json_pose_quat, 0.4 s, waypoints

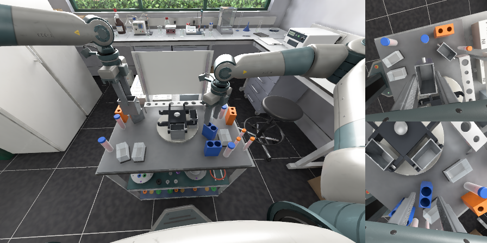R 525 -210 152, 0 0 -100, 52 -85 0, 56. L 612 178 248, -1 0 -100, 99 -17 -1, 43. Base. Camera 134 -12 600, 66 -9 -75, -14 -99 0
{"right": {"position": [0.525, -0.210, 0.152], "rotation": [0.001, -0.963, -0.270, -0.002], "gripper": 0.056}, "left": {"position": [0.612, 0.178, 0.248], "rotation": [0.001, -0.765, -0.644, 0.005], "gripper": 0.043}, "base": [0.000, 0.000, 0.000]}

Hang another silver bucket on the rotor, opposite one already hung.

{"right": {"position": [0.517, -0.215, 0.134], "rotation": [0.001, -0.957, -0.291, -0.001]}, "left": {"position": [0.658, 0.070, 0.239], "rotation": [-0.008, -0.753, -0.658, 0.010], "gripper": 0.033}}
